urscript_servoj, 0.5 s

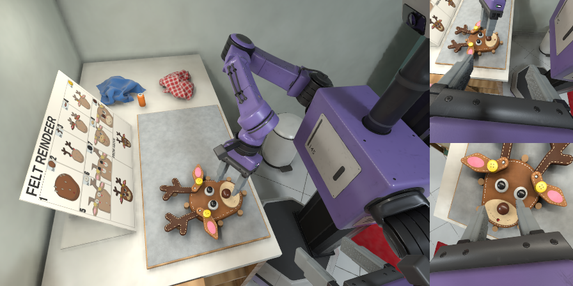R joints 109 30 90 119 64 92 27, 416 17 103, 30 23 -93, 60 -80 0, 51. L joints 148 110 74 133 111 103 -79, 303 254 239, 17 -82 -55, -98 -9 -18, 94. Torso joints 582. Base. Camera 539 332 661, -15 -63 -76, -98 17 6
servoj([1.9044, 0.5211, 1.5714, 2.0769, 1.1220, 1.6008, 0.4678]) # right
rq_move(118) # right
servoj([2.5761, 1.9211, 1.2905, 2.3153, 1.9323, 1.8055, -1.3750]) # left
rq_move(0) # left
set_torso([0.582])
set_base([0.000, 0.000, 0.0000])

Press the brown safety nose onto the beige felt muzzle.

servoj([2.0411, 0.6607, 1.6924, 2.2018, 1.3031, 1.7738, 0.3948]) # right
rq_move(0) # right
servoj([2.5758, 1.9197, 1.2895, 2.3148, 1.9323, 1.8041, -1.3747]) # left
set_base([0.000, 0.000, -0.0001])
